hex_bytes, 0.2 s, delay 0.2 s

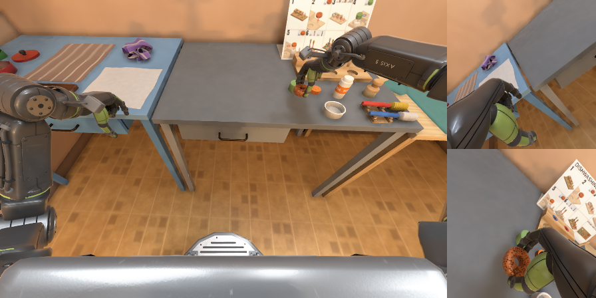R 310 385 564, 0 100 -1, -2 1 100, 51, tips 15 12 124, 24 78 125, 6 77 125, -10 42 56, -22 42 51. L -316 360 355, 1 99 11, -10 11 -99, 48, tips 15 -4 124, 15 -90 126, 6 -44 74, -10 -40 66, -21 -39 60. Base. Head 0 54. Camera 1308, 0 82 58, 100 0 0

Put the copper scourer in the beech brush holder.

8C37C87138047FF7EC9FA80080080080080080080080080080080080080080080080080080080080080080C800800800800800800800800800800800800800800800800800800800800
